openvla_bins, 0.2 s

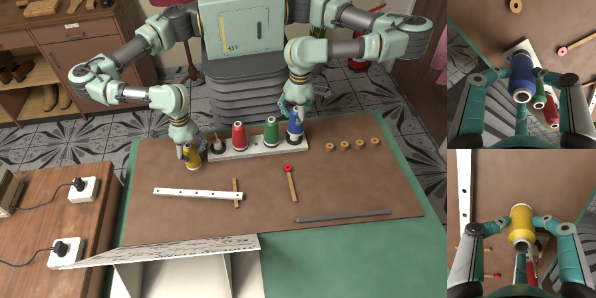R -113 9 1056, 11 63 77, 34 -75 57, 43, tips 0 -29 147, 25 15 147, -26 15 147. L 237 -108 1016, 12 63 77, 5 77 -64, 40, tips 0 29 146, 24 -14 146, -24 -14 147. Base. Camera 878, -12 -64 -76

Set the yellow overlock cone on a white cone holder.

128 128 128 128 128 128 49 128 128 127 124 125 126 134 125 126 130 137 140 128 128 128 46 128 128 128 128 128 128 128 128 128 128 128 128
